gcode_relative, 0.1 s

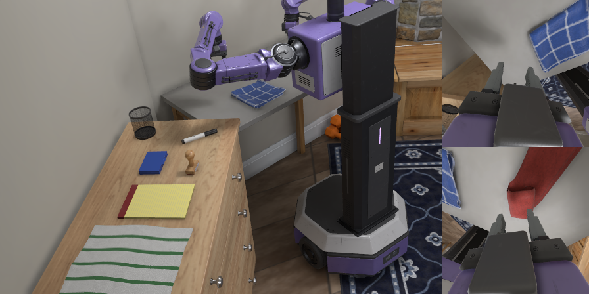R 469 -74 172, -12 13 -99, 65 -74 -17, 49. L 421 357 231, 1 0 -100, -57 -82 -1, 49. Base. Camera -1176 1186 1093, 74 -36 -57, -52 -84 -14

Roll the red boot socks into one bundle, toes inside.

T1 G91 G1 X-4.2 Y3.8 Z1.2 A-1.3 B-1.2 C-0.4 S48.7
